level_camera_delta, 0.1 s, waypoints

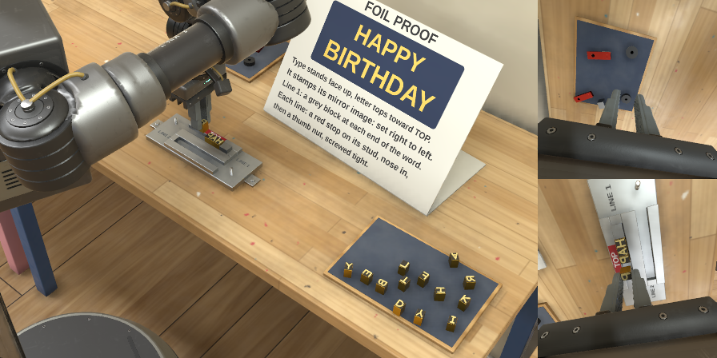R -126 994 1148, 0 100 0, -63 0 -78, 15. L -83 932 1432, 0 100 0, -63 0 -78, 23. Base. Camera 1055, 0 71 70, 100 -1 0

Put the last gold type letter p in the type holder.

R500516500500502500485 L500500499500499500500 B500500500
